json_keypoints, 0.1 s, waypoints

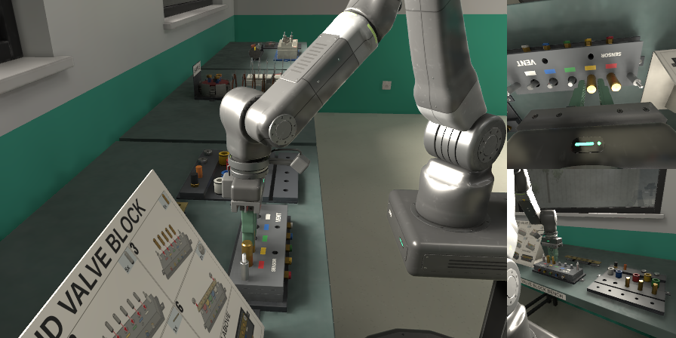R 488 231 899, 1 0 -100, 1 100 0, 23. Base. Camera 413 902 1316, 9 -91 -40, -100 -9 -1
{"arm": {"points": [486.7, 230.7, 1018.7, 487.5, 209.4, 898.6, 487.9, 252.8, 898.8]}, "base": [0.0, 0.0, 0.000]}

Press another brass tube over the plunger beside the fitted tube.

{"arm": {"points": [486.6, 229.7, 1020.1, 487.2, 205.3, 899.8, 487.6, 256.7, 900.3]}, "base": [0.6, -0.5, 0.000]}
